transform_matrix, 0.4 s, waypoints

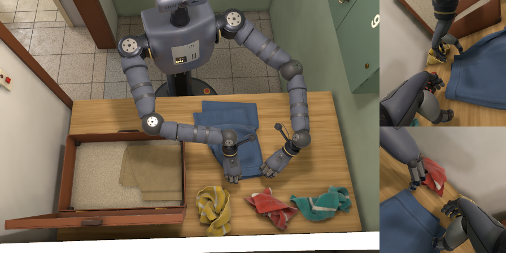R 633 64 69, -3 1 -100, 100 -5 -3, 66, tips 15 6 124, 21 87 125, 4 87 125, -13 88 122, -27 87 110. L 659 220 76, 2 -5 -100, -39 92 -5, 60, tips 15 -9 124, 21 -84 125, 4 -84 125, -12 -85 121, -28 -87 109. Base. Camera 855 -188 1402, -34 9 -94, 30 95 -2
right matrix: 0.055 0.998 -0.030 0.633 0.998 -0.055 0.006 0.064 0.004 -0.030 -1.000 0.069; gripper: 0.066; thumb: 0.015 0.006 0.124; index: 0.021 0.087 0.125; middle: 0.004 0.087 0.125; ring: -0.013 0.088 0.122; little: -0.027 0.087 0.110
left matrix: -0.919 -0.394 0.018 0.659 -0.394 0.918 -0.046 0.220 0.001 -0.049 -0.999 0.076; gripper: 0.060; thumb: 0.015 -0.009 0.124; index: 0.021 -0.084 0.125; middle: 0.004 -0.084 0.125; ring: -0.012 -0.085 0.121; little: -0.028 -0.087 0.109
base: 0.000 0.000 0.000

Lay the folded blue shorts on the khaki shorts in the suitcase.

right matrix: 0.108 0.993 -0.051 0.640 0.994 -0.108 0.003 0.074 -0.002 -0.051 -0.999 0.035; thumb: 0.015 0.007 0.124; little: -0.028 0.090 0.109
left matrix: -0.982 -0.190 0.016 0.658 -0.191 0.978 -0.084 0.201 0.000 -0.085 -0.996 0.036; middle: 0.004 -0.085 0.125
